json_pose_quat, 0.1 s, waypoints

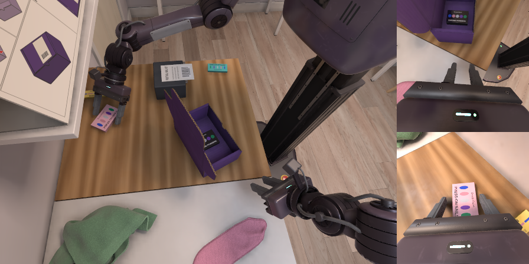R 626 -248 16, 56 45 -69, 63 -78 0, 79. L 313 197 95, 10 -57 -82, -99 -6 -8, 30. Base. Camera 548 241 668, -24 -40 -88, -89 46 4
{"right": {"position": [0.626, -0.248, 0.016], "rotation": [0.130, -0.868, -0.308, -0.368], "gripper": 0.079}, "left": {"position": [0.313, 0.197, 0.095], "rotation": [0.176, 0.685, -0.663, 0.246], "gripper": 0.030}, "base": [0.000, 0.000, 0.000]}

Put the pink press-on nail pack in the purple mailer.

{"right": {"position": [0.627, -0.249, 0.016], "rotation": [0.131, -0.866, -0.309, -0.370], "gripper": 0.056}}
